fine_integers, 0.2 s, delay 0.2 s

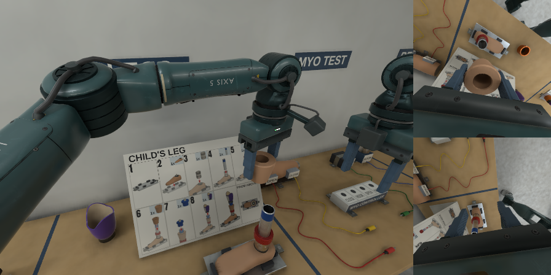R 499 -251 307, -1 0 -100, -84 -54 1, 64. L 490 -35 304, 1 2 -100, -72 70 1, 62. Base. Camera 119 16 571, 87 17 -47, 19 -98 0
49894,-25097,30694,27504,-14995,-166,6427,49030,-3540,30401,-12144,28841,219,6173,0,0,0

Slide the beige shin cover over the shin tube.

49908,-25047,30695,27504,-14995,-170,6427,49170,-4553,25134,-12129,28832,135,5786,4,-4,-2
